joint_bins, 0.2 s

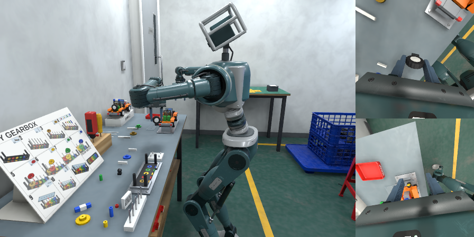R joints 98 72 -97 106 -88 91 -71, 422 -369 963, -1 -1 -100, -97 -25 1, 57. L joints 81 34 -83 114 -96 95 20, 390 97 934, 0 0 -100, -86 -50 0, 44. Torso joints 381. Base. Camera -194 1233 1298, 36 -89 -27, -93 -37 -1

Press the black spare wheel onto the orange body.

128 128 128 128 128 128 128 133 131 97 128 108 129 130 123 80 128 128 128 128
